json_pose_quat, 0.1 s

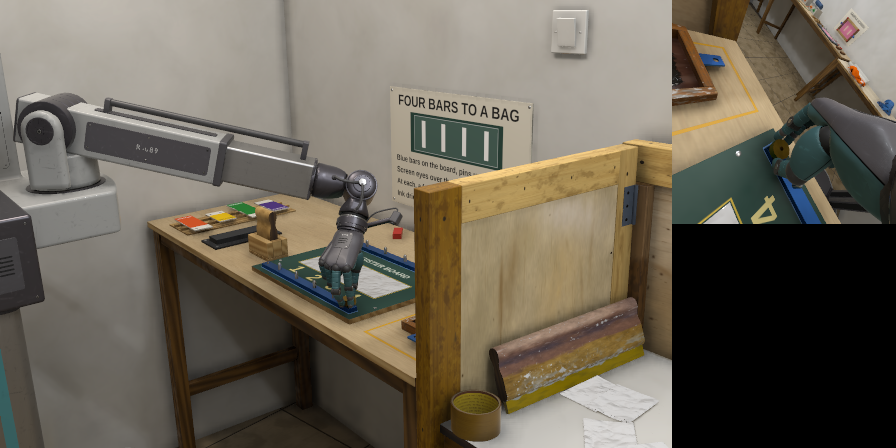R 465 -439 41, 0 -1 -100, -86 -51 0, 24, tips 10 26 122, 25 63 123, 7 66 123, -8 28 64, -17 31 56. Base. Camera -359 -1633 645, 53 79 -29, 82 -57 -4
{"arm": {"position": [0.465, -0.439, 0.041], "rotation": [0.002, 0.868, -0.497, 0.004], "gripper": 0.024, "thumb": [0.010, 0.026, 0.122], "index": [0.025, 0.063, 0.123], "middle": [0.007, 0.066, 0.123], "ring": [-0.008, 0.028, 0.064], "little": [-0.017, 0.031, 0.056]}, "base": [0.000, 0.000, 0.000]}

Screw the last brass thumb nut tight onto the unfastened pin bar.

{"arm": {"position": [0.464, -0.439, 0.042], "rotation": [0.001, 0.867, -0.498, 0.001], "gripper": 0.027, "thumb": [0.009, 0.023, 0.121], "index": [0.024, 0.065, 0.123], "middle": [0.007, 0.069, 0.123], "ring": [-0.009, 0.029, 0.064], "little": [-0.016, 0.031, 0.057]}}
